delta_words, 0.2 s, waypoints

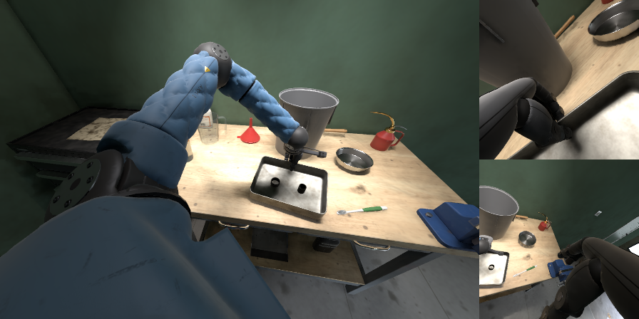R 225 -38 144, 0 100 0, 81 0 59, 96, tips 17 -13 122, 29 106 124, 6 107 125, -18 107 121. L 224 459 499, 0 100 0, -38 0 -92, 0, tips 18 -30 125, 23 -43 113, 6 -44 114, -13 -47 114. Camera 511, 0 65 76, 100 0 0

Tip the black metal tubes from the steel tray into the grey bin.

R right 0 tipaway 0 L up 76 away 2 tipaway 0t503478493i499509493m500499500r500500500
